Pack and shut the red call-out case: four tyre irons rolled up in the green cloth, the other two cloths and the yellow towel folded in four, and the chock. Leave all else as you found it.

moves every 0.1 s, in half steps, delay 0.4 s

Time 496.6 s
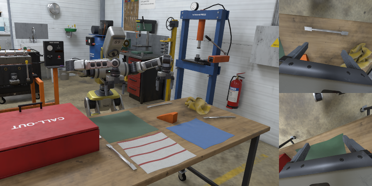C517 R463614616500600500589500545110e391570620 L550609645500600500589500545110e557565716

hold
L500502500500502500500
R502498500500500500496 L500504502500506500493
R503498503 L497508503500514500500
R505496505500500500493 L497512503500520500493
R507496506 L499516504500526500500
R507494506500502500495 L499518506500530500493
R509492506 L496520507500534500500
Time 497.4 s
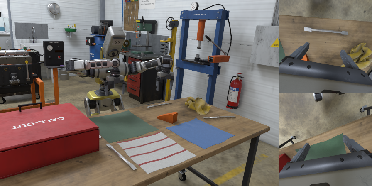C517 R463614617500600500589500545106e392570620 L549610646500600500591500540103e557566716

R511492506500500500493 L494520507500534500494
R514492509500500500500 L496520507500534500500
R514492511500502500492 L496520507500532500493
R514490511 L496520507500532500500e504504509
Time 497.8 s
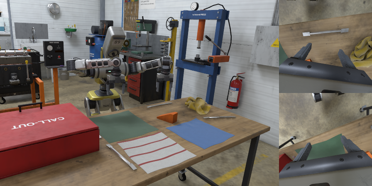C517 R464613618500600500590500544098e393569620 L549613646500600500597500523089e558567717

R516488512500502500491 L496520507500534500493
R519488514 L496518507500534500500
R519486514500502500492 L497520505500532500493
R519486514500502500500 L497520505500532500500
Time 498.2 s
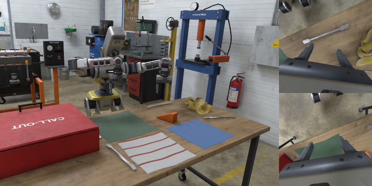C517 R467611620500600500590500544083e395568621 L548617648500600500600500497076e559570719

R519486514500502500491 L496520507500534500493
R521486515500502500500 L496520507500534500500
R521486515500502500492 L496520507500532500494
R519486514 L496518507500532500500
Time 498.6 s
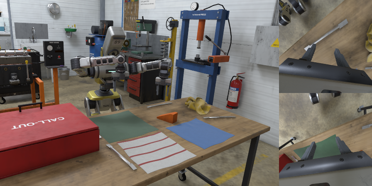C517 R471608623500600500590500543066e400566622 L547622649500600500596500472062e560572720

R517488514500502500493 L496520507500534500493
R518488512 L497520505500534500500e503504507
R516490512500502500495 L497520505500534500493
R514490511 L497518505500532500500
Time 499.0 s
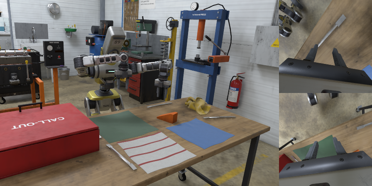C517 R476605626500600500591500541049e404564623 L547626651500600500586500449049e561574721

R512492509500502500497 L497520505500532500497
R510492508 L497520505500528500500
R509494508500500498497 L497520503500520500500
R509494506 L499526504500512500500
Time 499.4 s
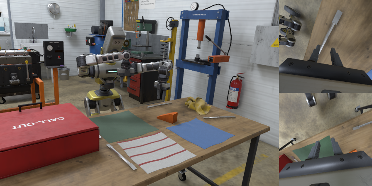C517 R480603629500600500592500540037e409562625 L546631653500600500568500427035e562577723

R507496504500500500500 L499536504
R505496503 L500538502
R503498503 L500530500500500500500
L500518500
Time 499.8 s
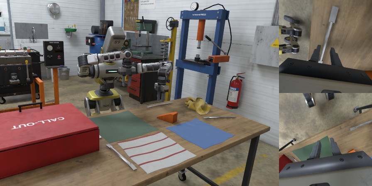C517 R482601631500600500592500539031e411562626 L545636654500600500555500417032e563579723

L500508500
hold
R500500500
L500500500500500500468
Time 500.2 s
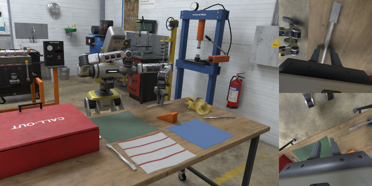C517 R483601631500600500592500539031e412561626 L545642654500600500555500416032e563582723

hold
hold
hold
hold
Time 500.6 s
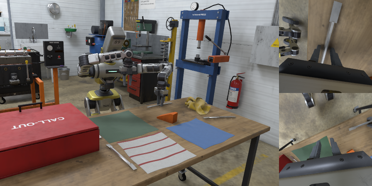C517 R483601631500600500592500539031e412561626 L545643654500600500555500416031e563582723

hold
L500490500
L500476500e498484502
L499454504
L498440510500498500500
L495444522500488500500
L491456535500476500500
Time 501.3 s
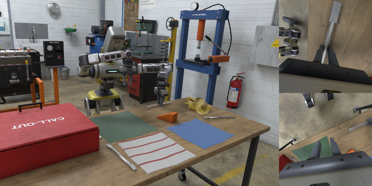C517 R483601631500600500592500539031e412561626 L545642654500600500555500416018e563582723

L488468547500470500500
L488476555500468500500
L488482557500468500500
L486482556502468500500
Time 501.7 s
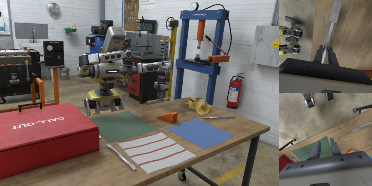C517 R483601631500600500592500539031e412561626 L544630657500600500560500420018e564577728

L486480556502466502500e502498549
L486480556500466502500e499496551
L487484552500470500500e501506545
L490488545502476500500e499506535
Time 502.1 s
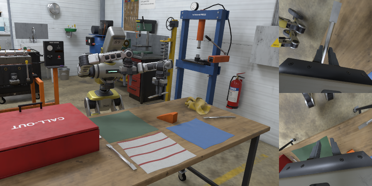C517 R483601631500600500592500539031e412561626 L542626667501600499575499434018e565577736

L493490531502482500500
L496492520500488500500
L498496510
hold
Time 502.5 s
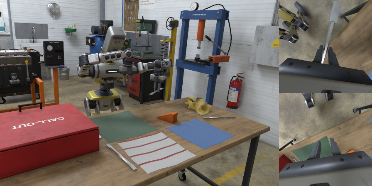C517 R483601631500600500592500539031e412561626 L539622681500600500590500457018e565577748

hold
B500500499
B500500493
B500500481
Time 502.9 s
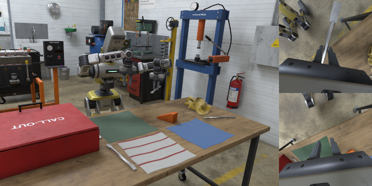C517 R483601631500600500592500539031e412561626 L538621684500600500593500464018e565578751

R498500500500502500500 B500500467
L498498498 B500500454
B500500443
B500500435
R498500500 B500500430
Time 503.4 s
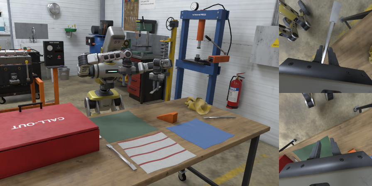C517 R480601630500600500593500537031e410561627 L537621682500600500592500461018e565578747

B500500427
B500500426
B500500428
B500500433
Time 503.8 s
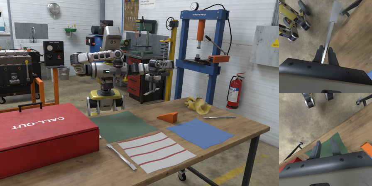C517 R461601623500600500598500518031e388561635 L526621663500600500583500444018e566578719

B500500441
B500500451
B500500463
B500500476
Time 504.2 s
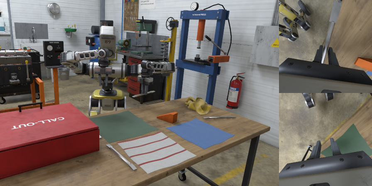C517 R437601621500600500600500496031e369561648 L510621645500600500569500427018e561578691

R502500498 B500500490
L502500500 B506500498
R502500500 B518500501
L500500498 B532500500
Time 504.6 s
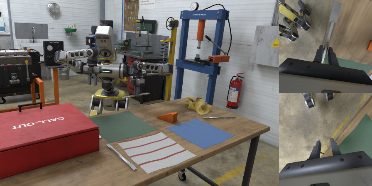C517 R423601622500600500599500483031e361561655 L499621637500600500559500419018e557578678

B544500500
B553500500
B558500500
B561500500
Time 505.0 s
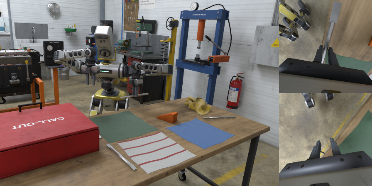C517 R421600617500600500598500481031e359561650 L497621631500600500557500418018e555578669

B561500500
B557500499
B550500499
B540500500
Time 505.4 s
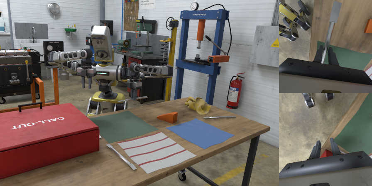C517 R419601597500600500598500481031e357561632 L494621611500600500558500418018e553578651

B528500500
B515500500
hold
hold
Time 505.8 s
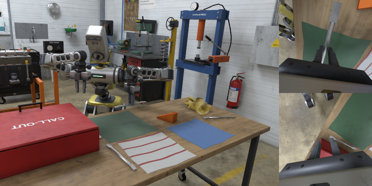C517 R415601572500600500598500481031e354561607 L491621586500600500557500418018e550578626

B500500500
B503500500
B505500500
B506500500
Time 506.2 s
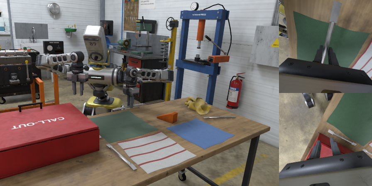C517 R415601564500600500598500481031e353561599 L490621578500600500557500418018e549578618

B506500500
B506500500
B507500500
B508500500
